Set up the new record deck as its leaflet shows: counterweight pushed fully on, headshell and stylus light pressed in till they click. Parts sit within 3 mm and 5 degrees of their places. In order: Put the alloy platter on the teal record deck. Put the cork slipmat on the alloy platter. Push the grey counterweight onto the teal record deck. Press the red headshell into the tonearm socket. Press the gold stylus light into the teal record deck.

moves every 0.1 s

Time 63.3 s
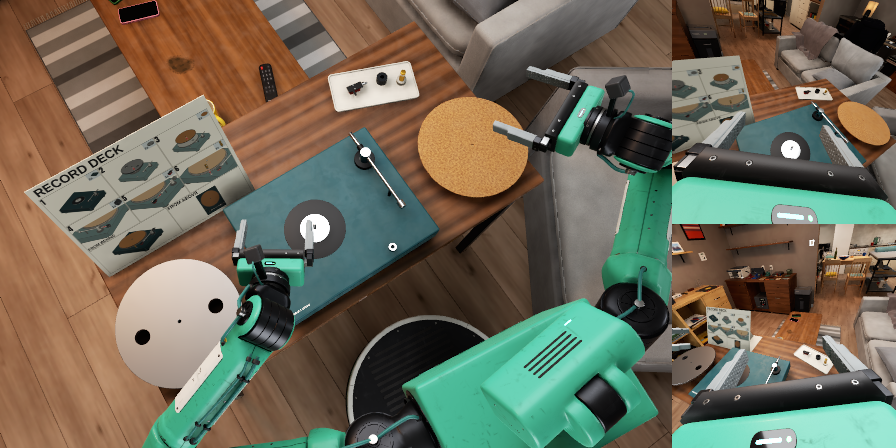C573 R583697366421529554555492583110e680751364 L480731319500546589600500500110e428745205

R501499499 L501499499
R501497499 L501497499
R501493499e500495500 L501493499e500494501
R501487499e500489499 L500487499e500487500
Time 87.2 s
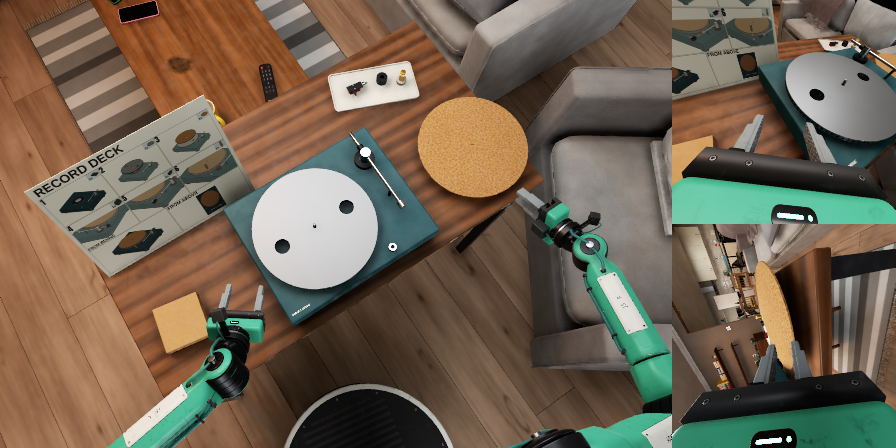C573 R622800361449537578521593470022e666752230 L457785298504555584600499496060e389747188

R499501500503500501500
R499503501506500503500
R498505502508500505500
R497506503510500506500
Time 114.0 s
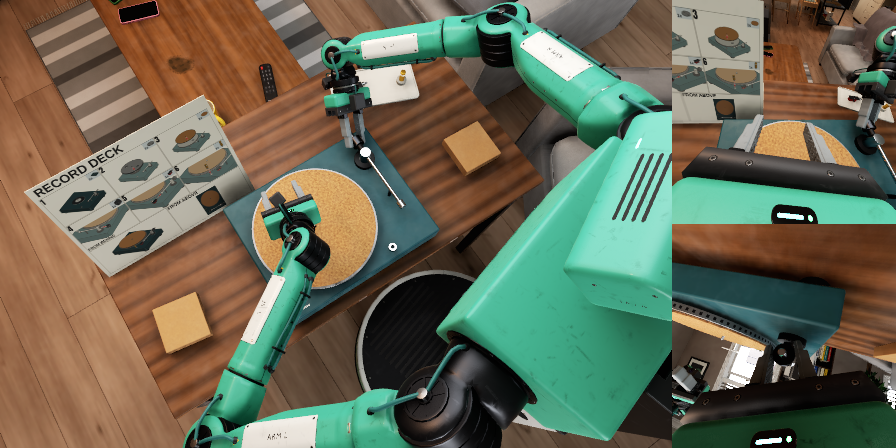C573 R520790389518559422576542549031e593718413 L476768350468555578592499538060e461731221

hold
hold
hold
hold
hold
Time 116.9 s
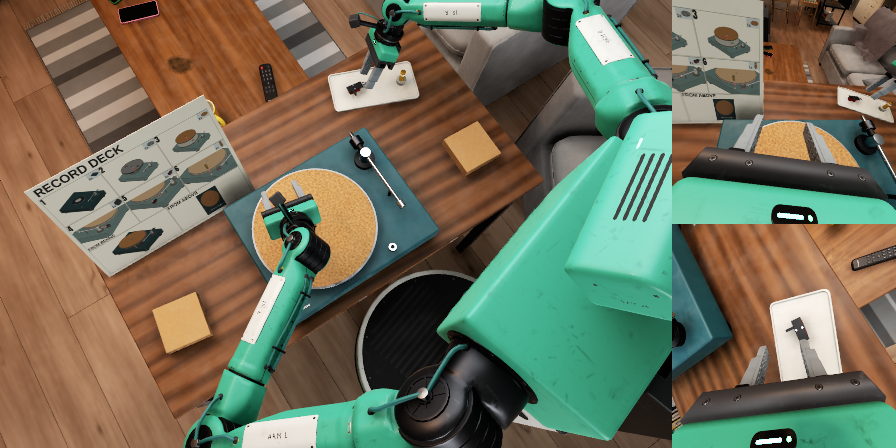C573 R528798441466589470477523594046e625713422 L476768350468555578592499538060e461731221

R503505510508491514500
R503505510508492514500
R503505509508492514500
R502504508507493512500
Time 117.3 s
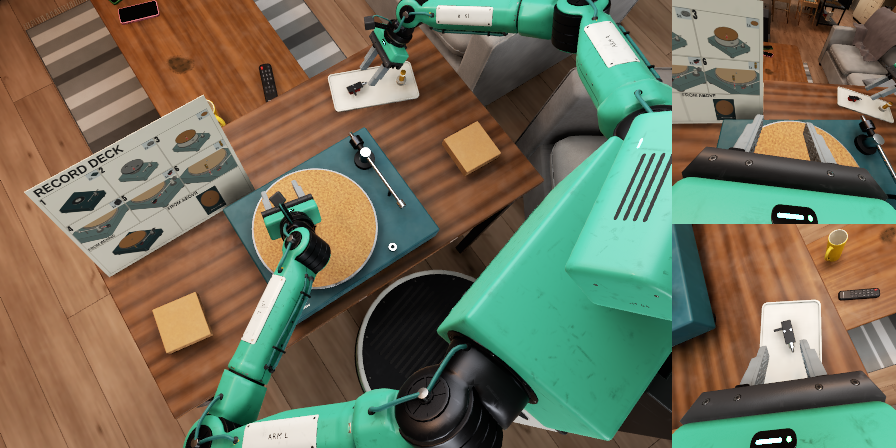C573 R529801446451583475461505592046e631717420 L476768350468555578592499538060e461731221

R502503506505495509500
R501501503503497506500
hold
hold
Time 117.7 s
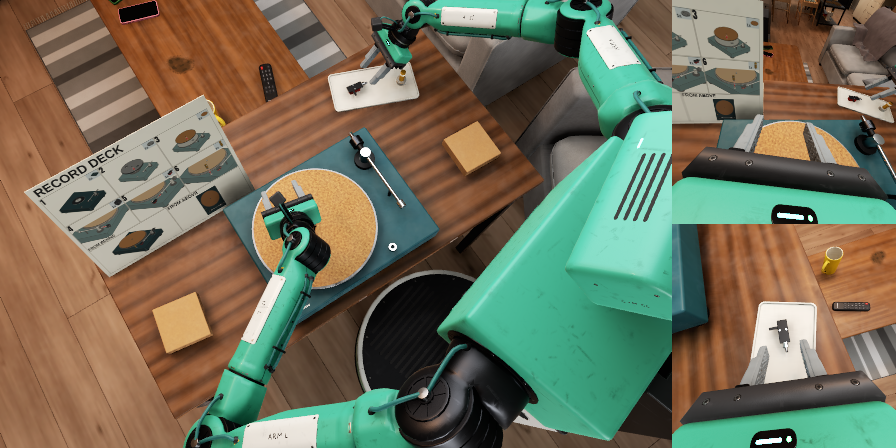C573 R529802448446581476458499591046e633720419 L476768350468555578592499538060e461731221

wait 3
R500499499
hold
R499499498
hold
hold
R501498499
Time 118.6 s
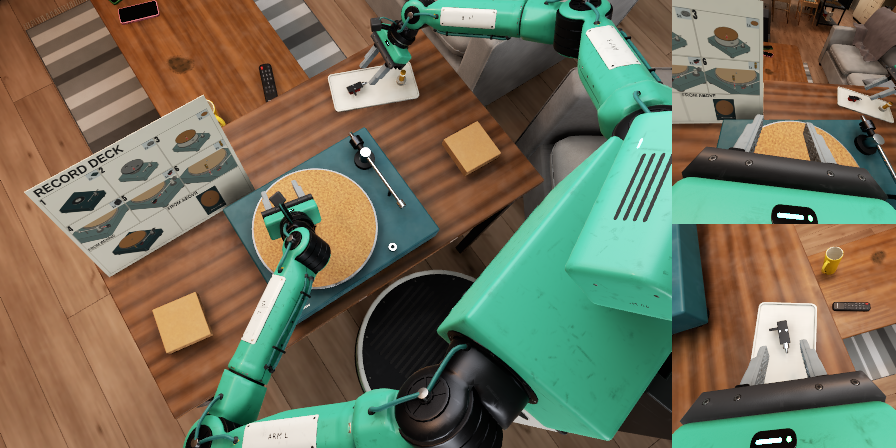C573 R529802447446581476458499591046e633720419 L476768350468555578592499538060e461731221

R499501498500500500489
R495506497
R491512495
R488517493501499500500
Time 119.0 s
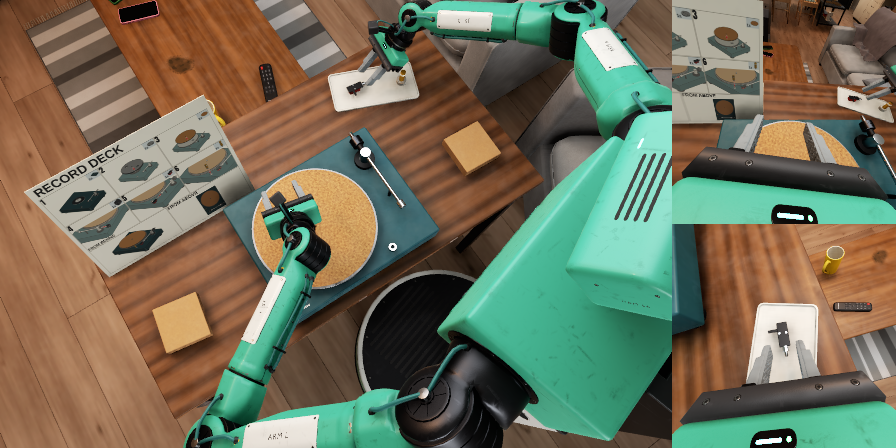C573 R527805447446581475457499590035e630722418 L476768350468555578592499538060e461731221

R488518493
R490514494
R494508496
hold
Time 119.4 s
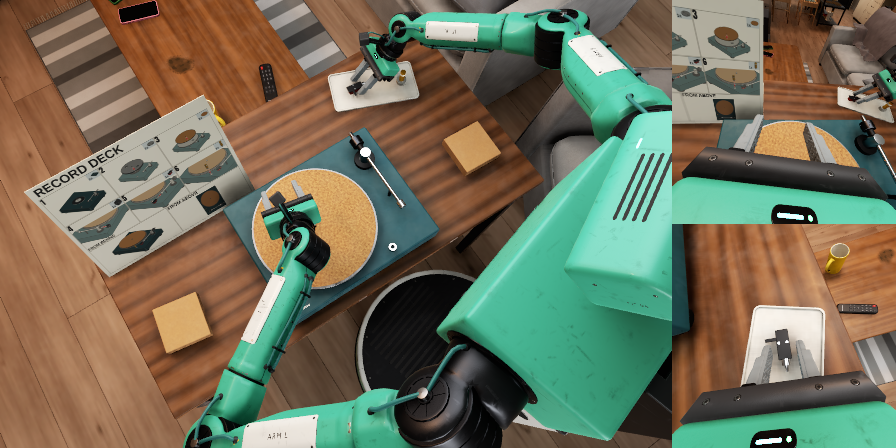C573 R522812445447581475457499590035e624726416 L476768350468555578592499538060e461731221

hold
R500499499
R500499499
R500499499500500500465
hold
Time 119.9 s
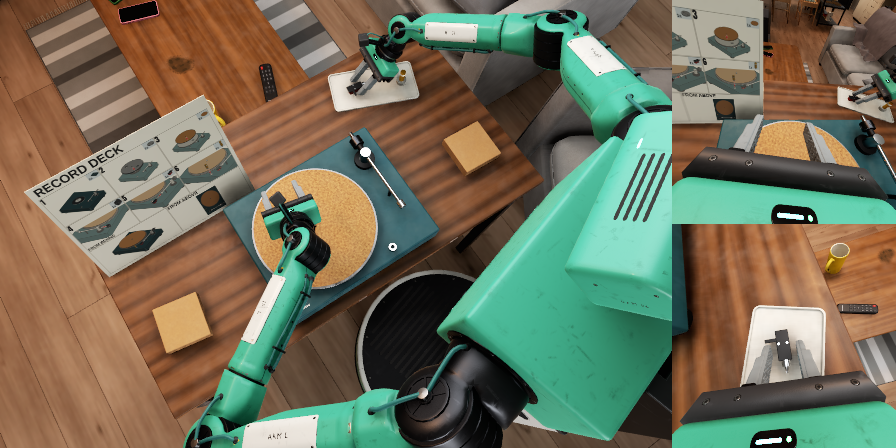C573 R522812444447581476457499590029e624726416 L476768350468555578592499538060e461731221

hold
hold
hold
hold
R501493499
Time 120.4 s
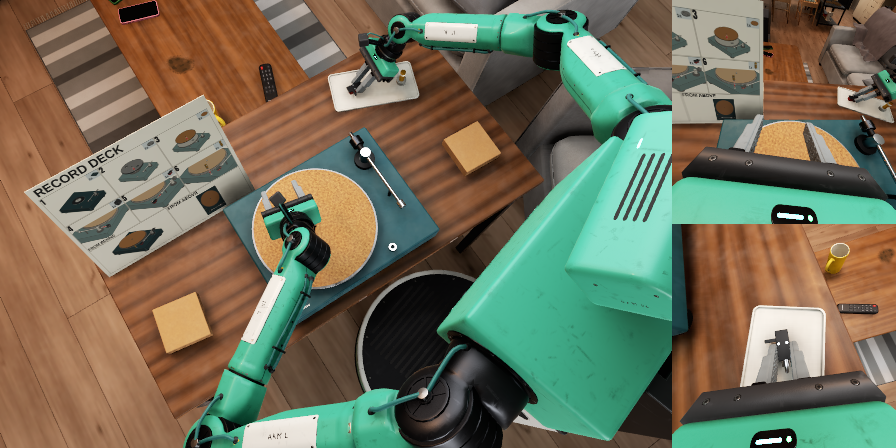C573 R522812444447581476457499590018e624726416 L476768350468555578592499538060e461731221

R501487498e502491505
R503477494500498500500
R505471487500495500500
R509471475500489500500
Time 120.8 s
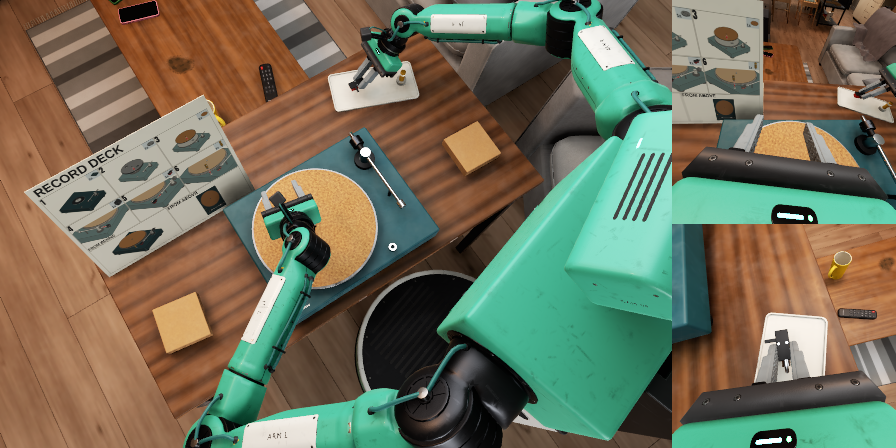C573 R523803442447581474454498589018e629720419 L476768350468555578592499538060e461731221

R513475464499485500500
R514478458499483500500
R515481456499481500500
R516482456499481500500
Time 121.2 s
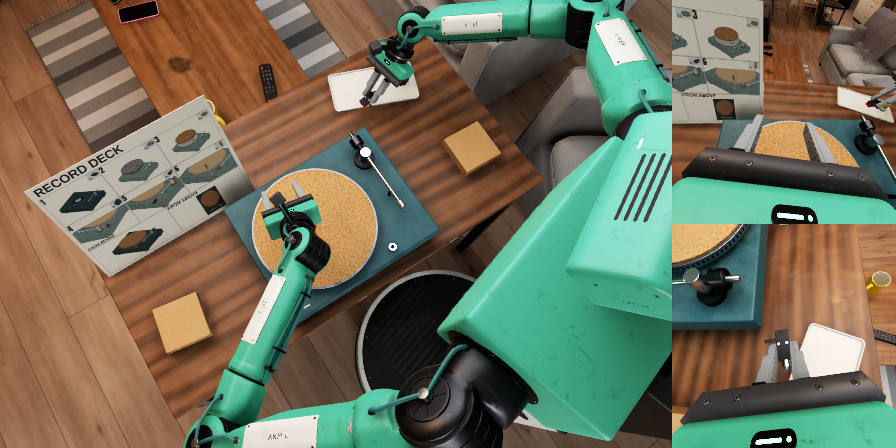C573 R530793422457581460430499572018e637715421 L476768350468555578592499538060e461731221

R515482455500481500500
R515483455500480500500
R516483455499480500500
R516484456499481500500
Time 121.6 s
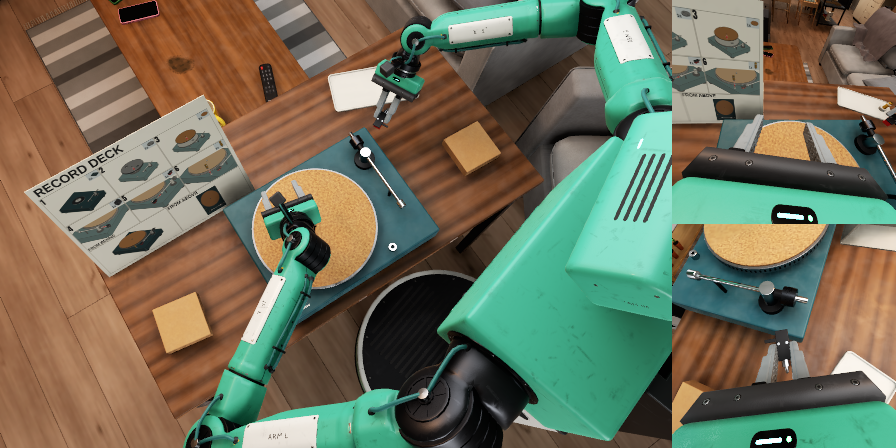C573 R537786403470581449413499549018e641712422 L476768350468555578592499538060e461731221

R516485456499481500500
R515486457500481500500e495494503
R514486457500480500500e492495503
R514486457499480499500
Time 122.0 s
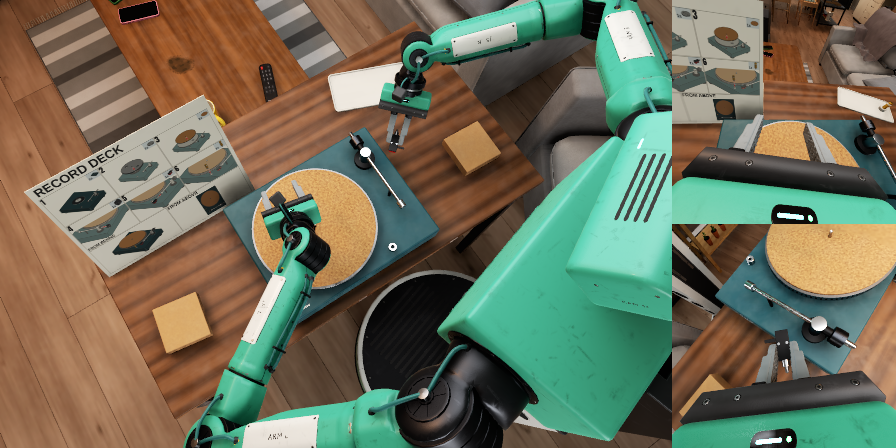C573 R543781387484581444403498525018e641710423 L476768350468555578592499538060e461731221

R514488457499481499500
R514490458500481500500
R513491459500482500500
R513492459500481500500
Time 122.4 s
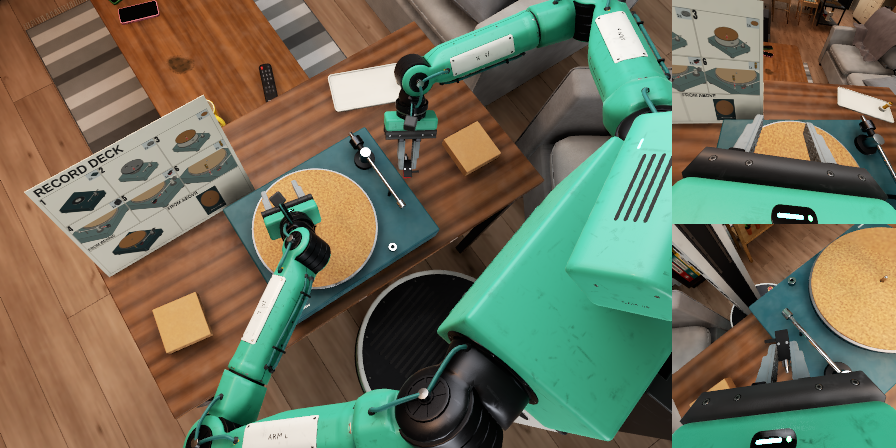C573 R550776366503581442400499493018e636711423 L476768350468555578592499538060e461731221

R512494459499481500500
R510497460499482500500
R509501461500482500500
R507507461500481500500e465511495
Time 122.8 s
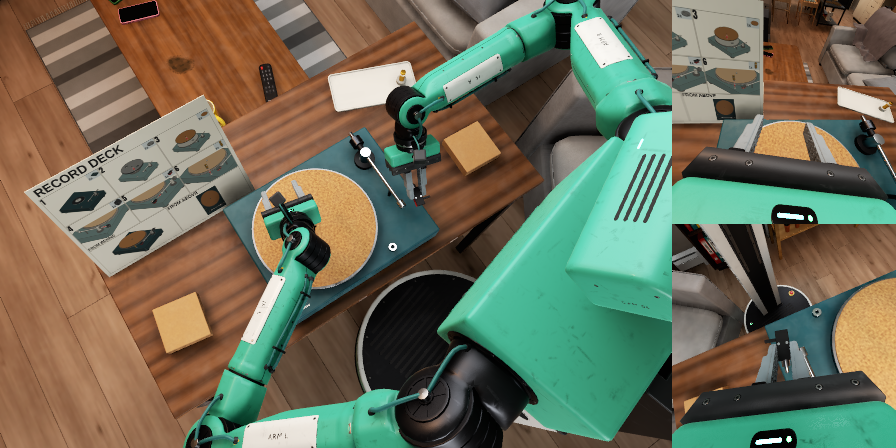C573 R554776348520581445406499465018e626715421 L476768350468555578592499538060e461731221

R504513465500482500500
R500519473500486500500
R498523482500490500500
R499520492500494500500
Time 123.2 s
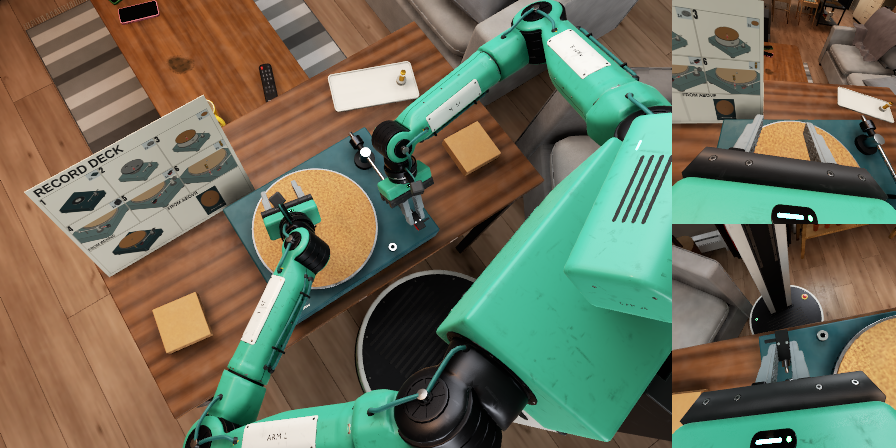C573 R554784339530581450415499448018e613721417 L475768350468555578592499538060e461731221

R500513499
R500505500
R500501500
hold
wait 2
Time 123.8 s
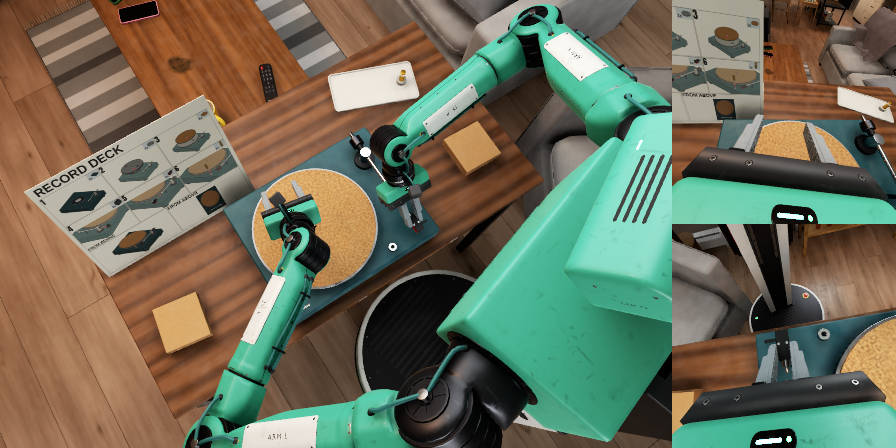C573 R553787338531581450416499446018e611723416 L476768350468555578592499538060e461731221

hold
hold
R501500500
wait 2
R501499500
hold
R501500500
R500502501
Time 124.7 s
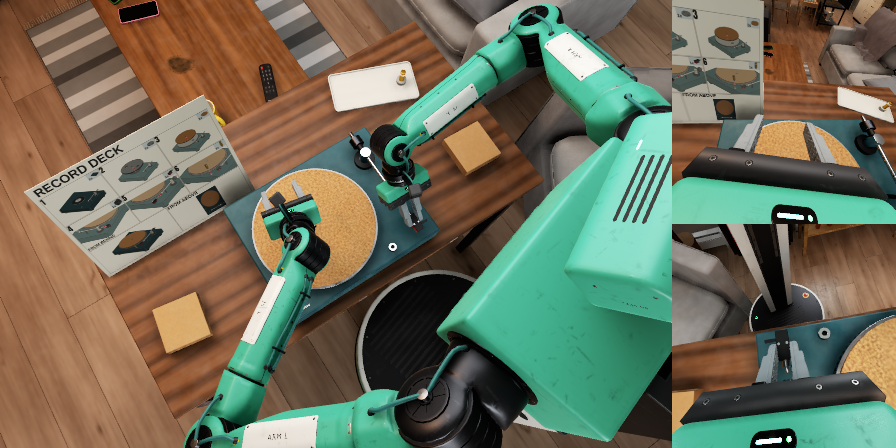C573 R553788339531581450416499446018e612723416 L476768350468555578592499538060e461731221

R500504502
R499502502
R499500502
R498499503
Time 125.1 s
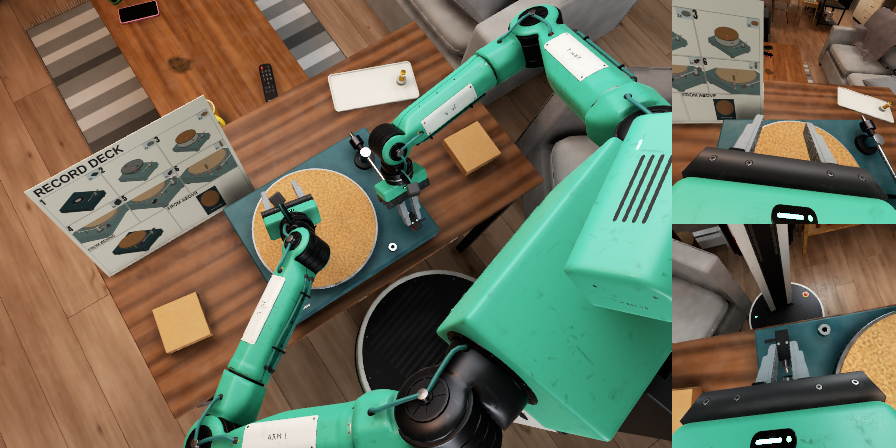C573 R553789340531581450416499446018e612723416 L476768350468555578592499538060e461731221

R498499503
R498499503
R499499504
R499499504
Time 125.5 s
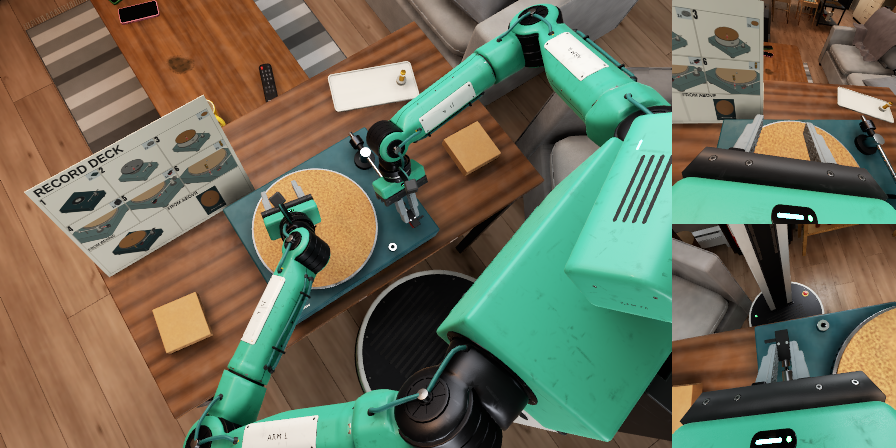C573 R552789342531581450416499446018e611723416 L476768350468555578592499538060e461731221

R498500504
R498500504
R498500505
R497500507
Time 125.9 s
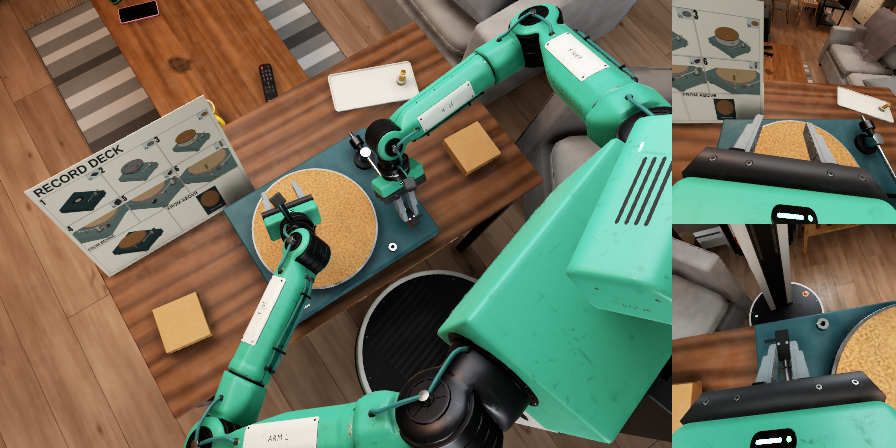C573 R551789342532580450416499446018e611723416 L476768350468554578592499538060e461731221

R496500508
hold
R497500506
R498500504
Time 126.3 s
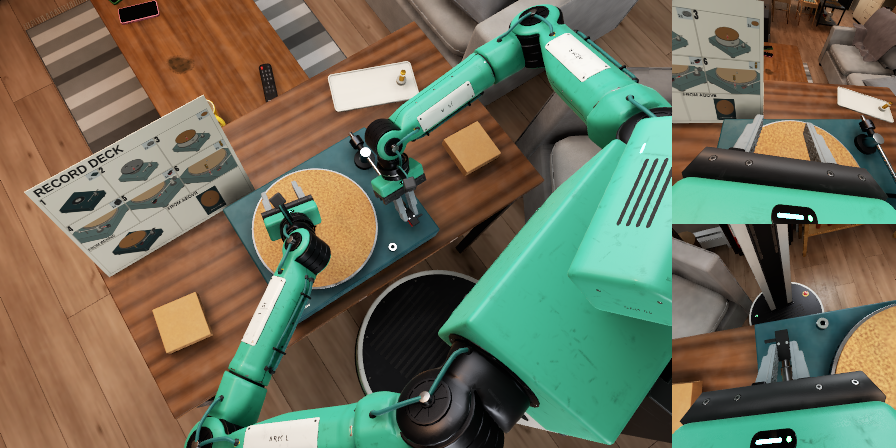C573 R551789342532581450416499446018e611723416 L476768350468554578592499538060e461731221

R499500503
R500500501
R501500500
R501500499
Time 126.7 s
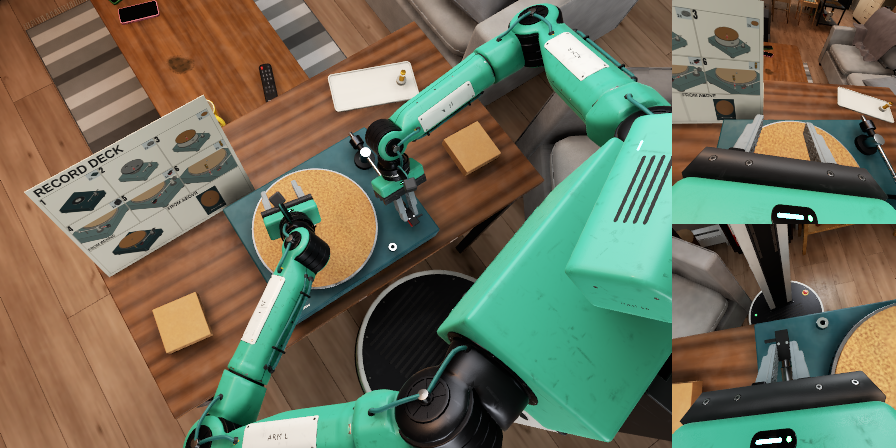C573 R551789342531581451416499446018e611723416 L476768350468555578592499538060e461731221

R501500499500500500500
R501499500
hold
hold
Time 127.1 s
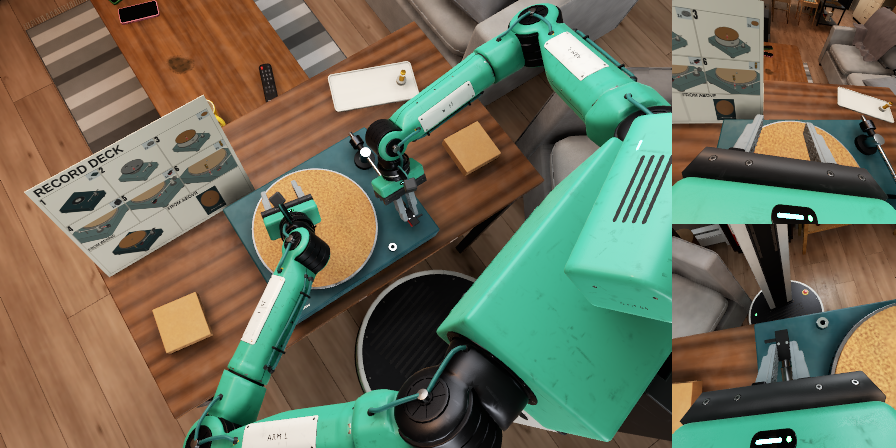C573 R551789342531581451416499446018e611723417 L476768350468555578592499538060e461731221

R501499501500500500517
hold
hold
R501500499
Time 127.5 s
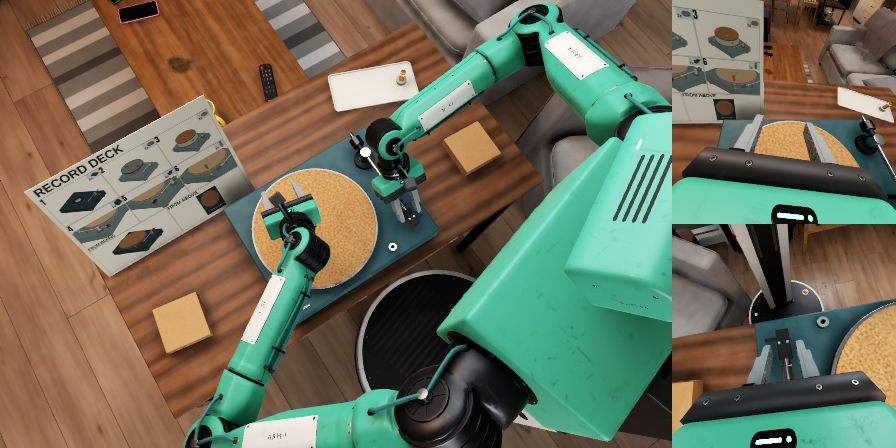C573 R551789343531581451416499446035e611722417 L476768350468555578592499538060e461731221

hold
hold
hold
R498494502
R496488506
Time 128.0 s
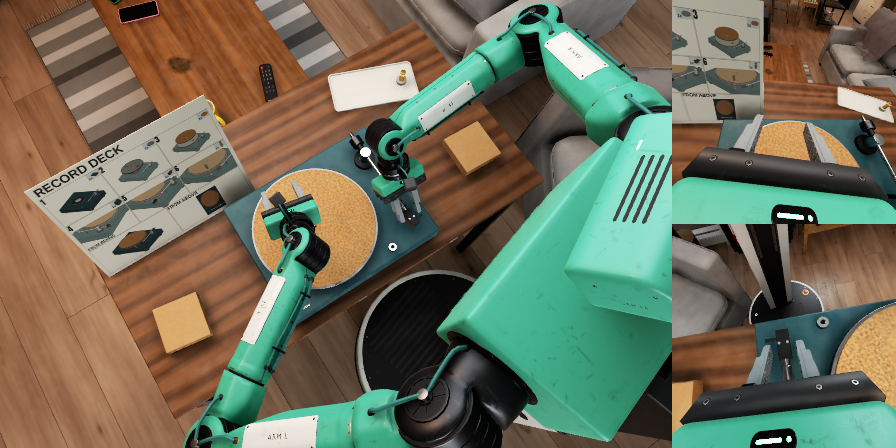C573 R551789343531581451416499446035e611722417 L476768350468555578592499538060e461731221

R494480514500502500500
R493476520500504500500
R493476527500509500500
R496481530500513500500
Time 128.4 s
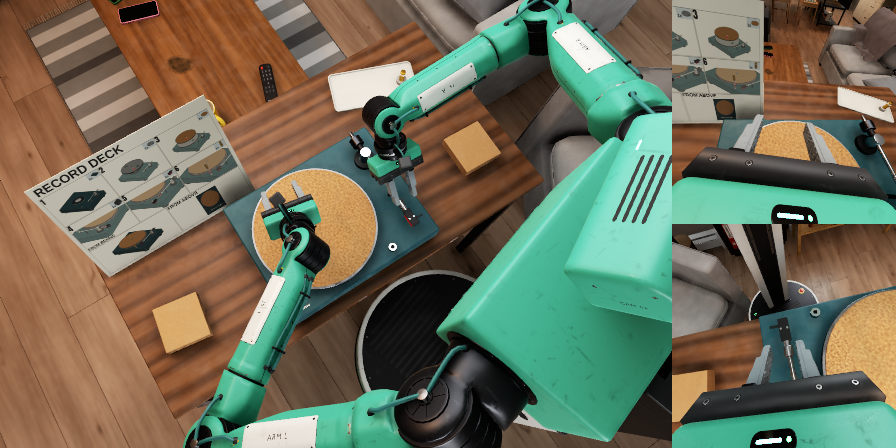C573 R548780350529581449413499450035e615717420 L476768350468555578592499538060e461731221

R498487533500516500500
R500492533500517500500
R502495533500518500500
R502498533500518500500
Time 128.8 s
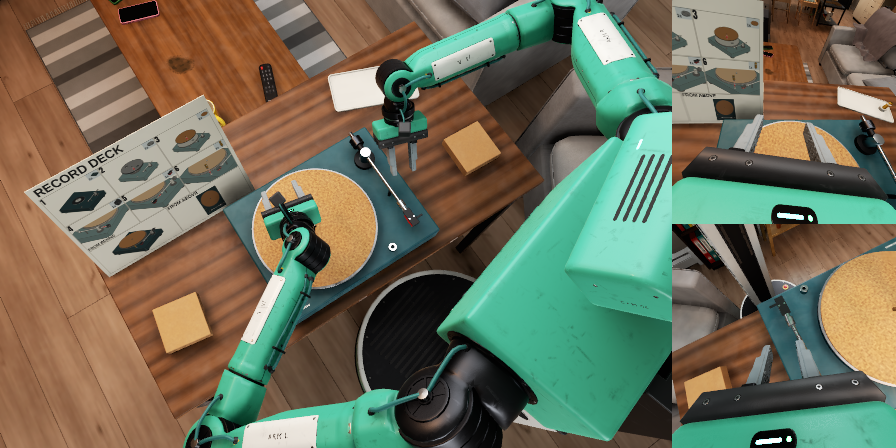C573 R547774367513581443403499477035e627712423 L476768350468555578592499538060e461731221

R503500534500518500500e525490502
R503502534500518500500
R503503533500518500500
R504504534500518500500
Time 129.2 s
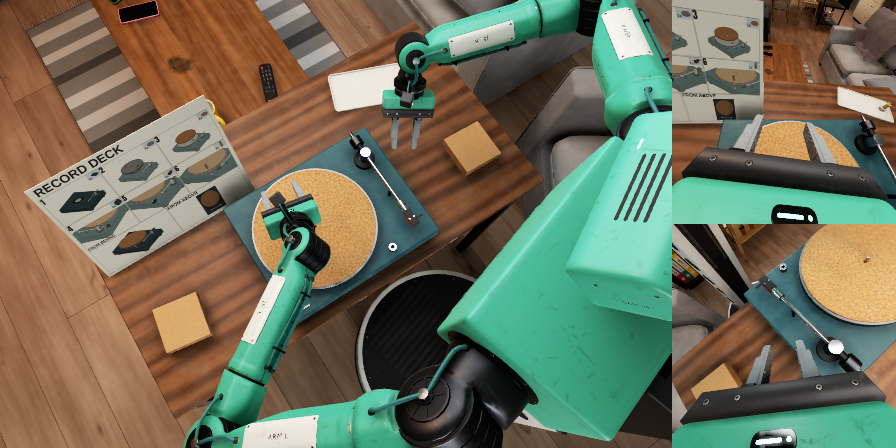C573 R547775382497581441400499505035e639708423 L476768350468555578592499538060e461731221

R505506534501518500500
R505506534501518500500
R505507534500519500500
R505509533500518500500
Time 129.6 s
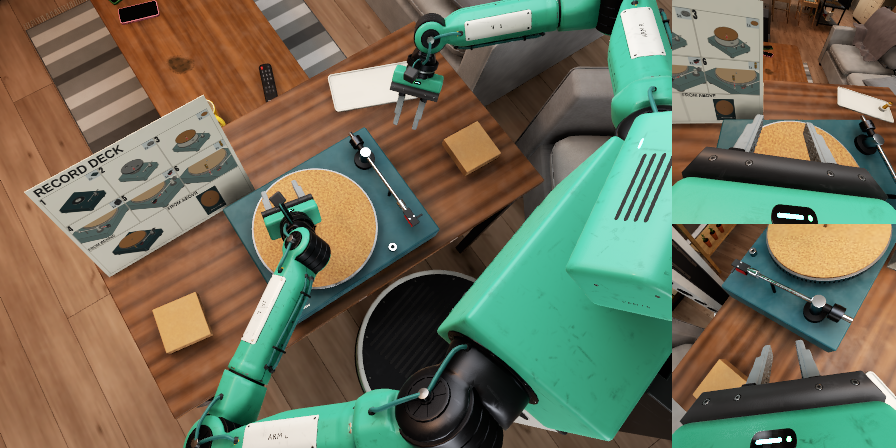C573 R549778398481581445405499532035e649706422 L476768350468555578592499538060e461731221

R506509534501518500500
R506509535501518500500
R506510534500518500500
R507511534500518500500
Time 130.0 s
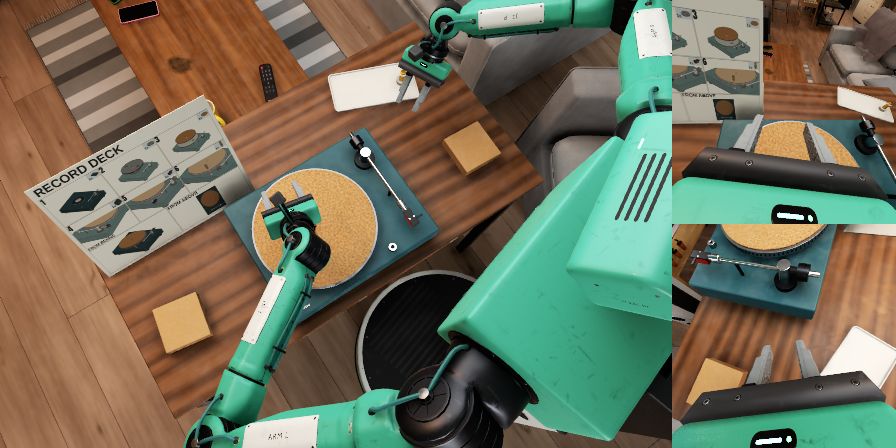C573 R552783414466581452418500557035e655705421 L476768350468555578592499538060e461731221

R507512534501518500500
R508513536501518500500e505498499
R508513535501518500500
R507512536501519500500
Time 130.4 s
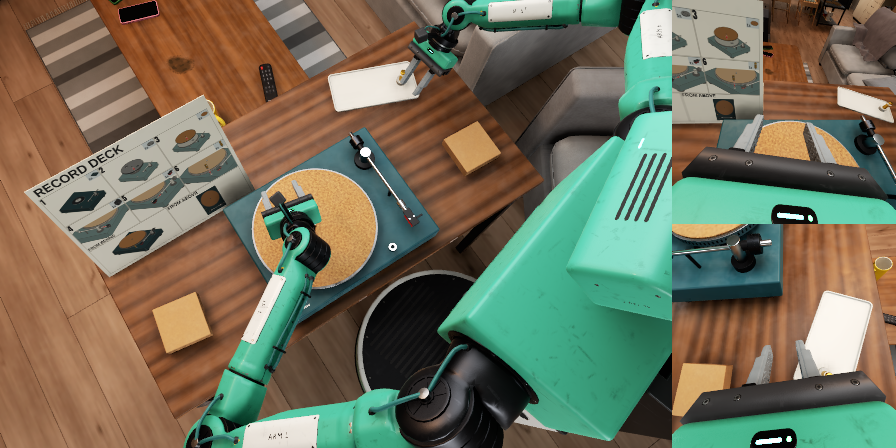C573 R555789430454581464437499578035e659705420 L476768350468555578592499538060e461731221

R508514534500518500500
R508514534500518500500
R508513532501517500500
R507511529501515500500
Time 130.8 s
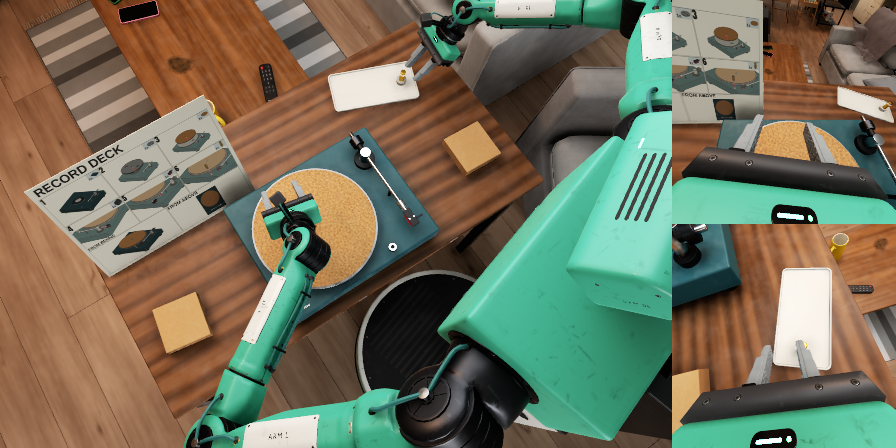C573 R558795446446581477460499592035e660706419 L476768350468555578592499538060e461731221

R506508520501511500500
R504505511501507500500
R501501505
hold
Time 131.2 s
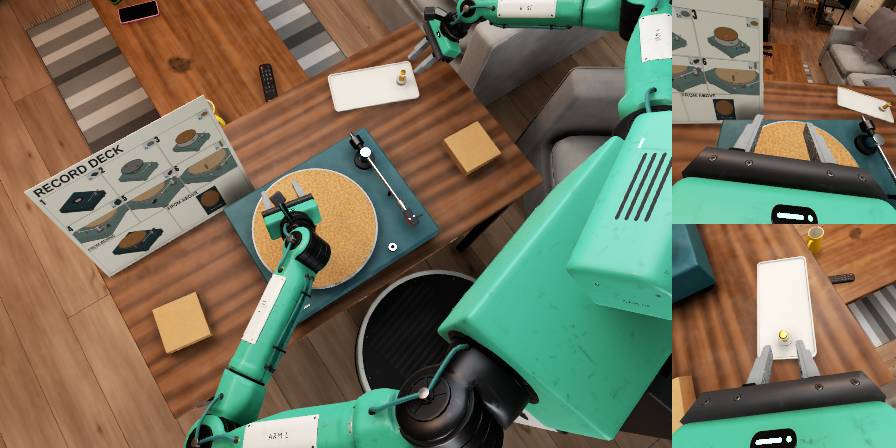C573 R560798453444581484471499596035e660708419 L476768350468555578592499538060e461731221

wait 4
R500498498
hold
hold
hold
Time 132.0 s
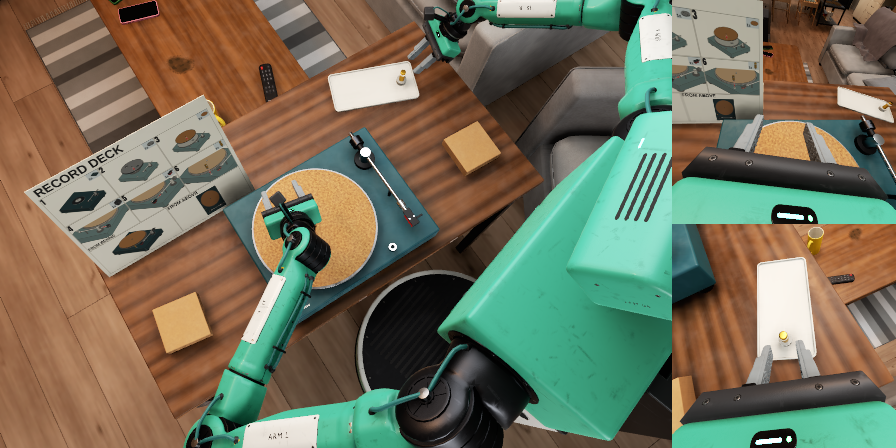C573 R560798453444581484471499596035e660707419 L476768350468555578592499538060e461731221

R496504497500500499500
R491511495
R487516495
R486519495
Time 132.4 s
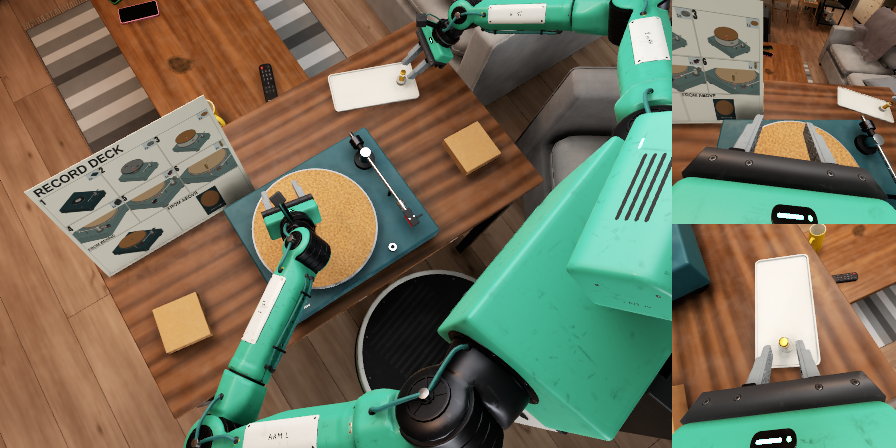C573 R555804451445582484471499596035e656711419 L476768350468555578592499538060e461731221

R488517495
R491513496
R495507497
hold
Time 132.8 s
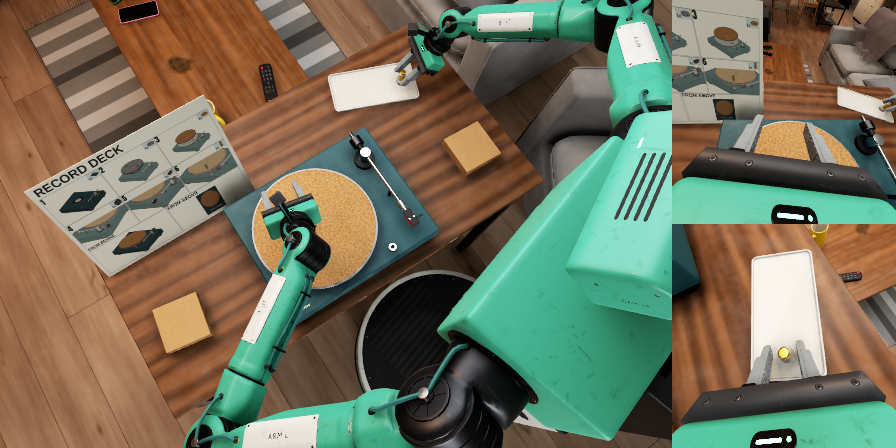C573 R552809450445582484471499596035e651715418 L476768350468555578592499538060e461731221

hold
R501498499500501500465
hold
hold
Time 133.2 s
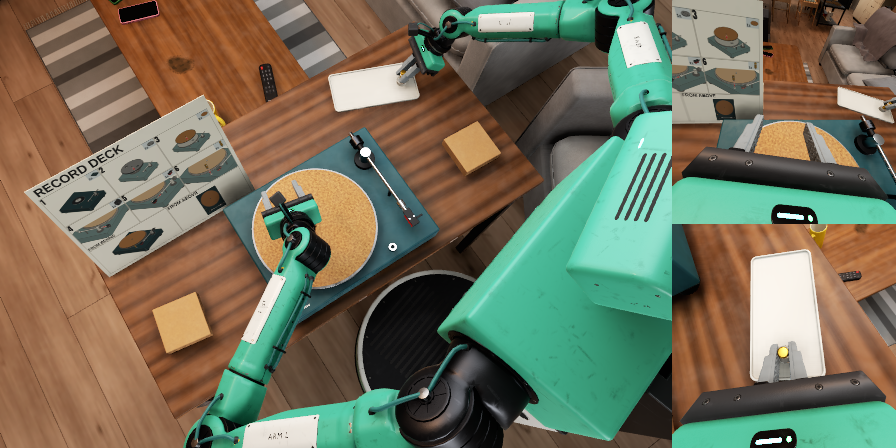C573 R552809450445582484472499596014e651715418 L476768350468555578592499538060e462731221

hold
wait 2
R500496499
R500492499
R500485497500499500500
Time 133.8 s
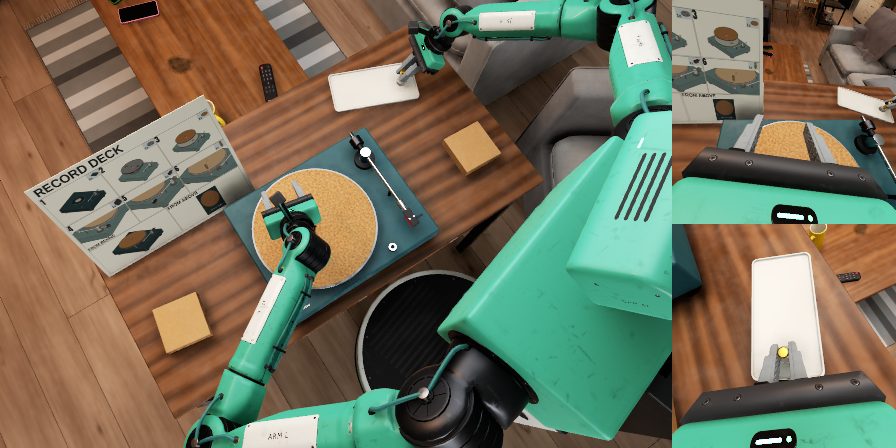C573 R552807450445582484472499596014e652714419 L476768350468555578592499538060e462731221

R499478494
R497471484500497500500
R496468473500494500500
R494470461500492500500
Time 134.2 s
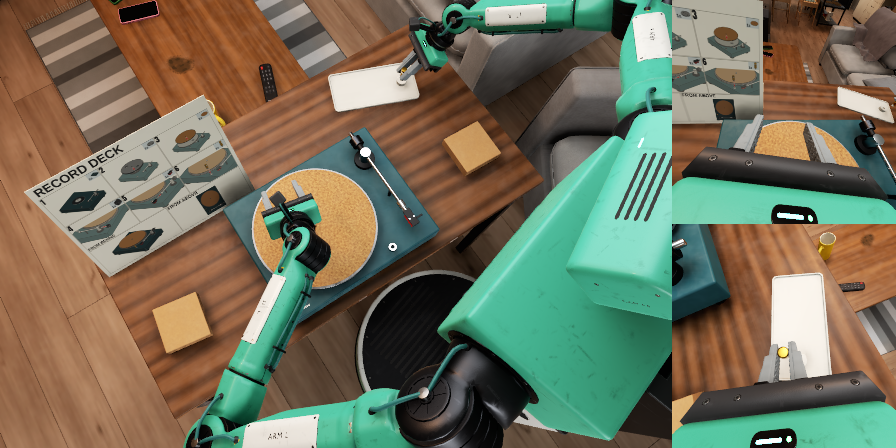C573 R551795441446582481466499594014e657708420 L476768350468555578592499538060e462731221

R492473454500491500500e506485503
R492475451500491500500
R492476450499490500500
R493478449499490500500
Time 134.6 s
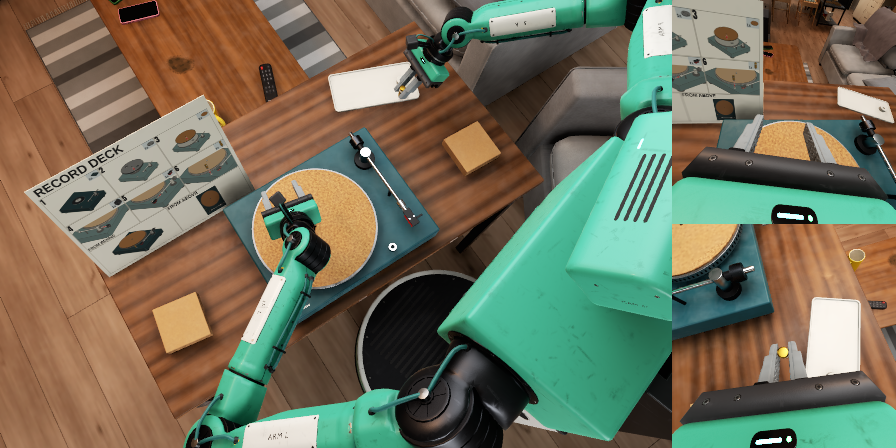C573 R548785423449582474454499589014e659702420 L476768350468555578592499538060e461731221

R493479449500491501500
R493481447500491500500
R493482446499491500500
R493484447499491500500
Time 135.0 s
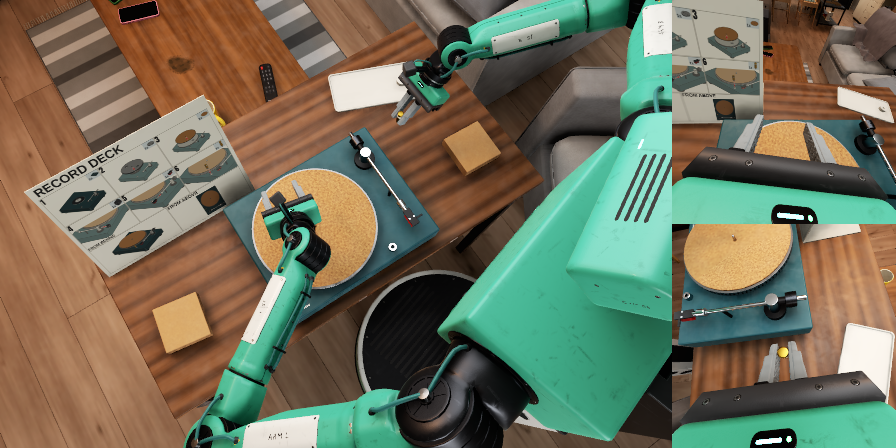C573 R544776397453582467441499581014e659701421 L476768350468555578592499538060e461731221

R494486447500492500500
R494488446500492500500e483504504
R494490445499492500500e479507504
R495493445499493500500e478511503
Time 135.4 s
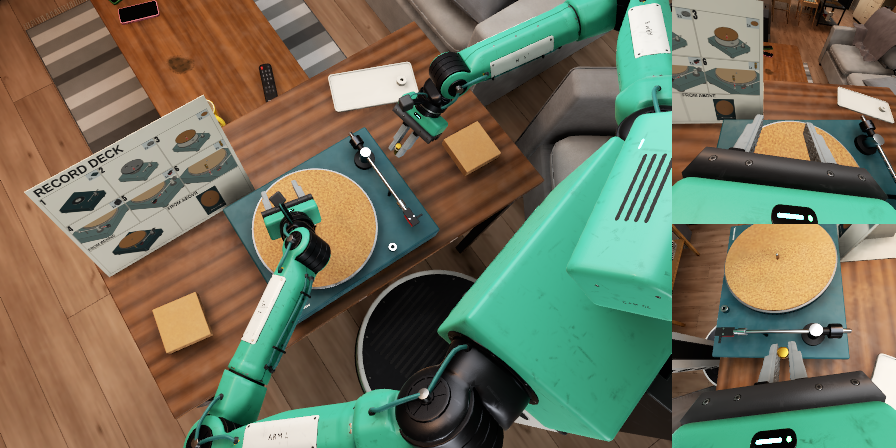C573 R542772376457582462433499574014e652703422 L476768350468555578592499538060e461731221

R496496445500494500500e476514502
R496499446500495500500e473517500
R497503445500495500500e470521498
R498507445500495500500
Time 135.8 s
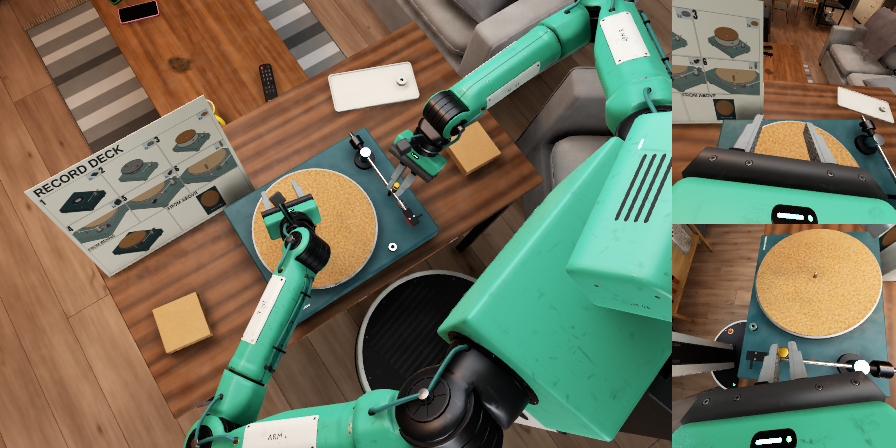C573 R540773349461582458426499567014e640711422 L476768350468555578592499538060e461731221

R498510447500496501500
R499514449
R500518455500499500500
R501520466500499500500
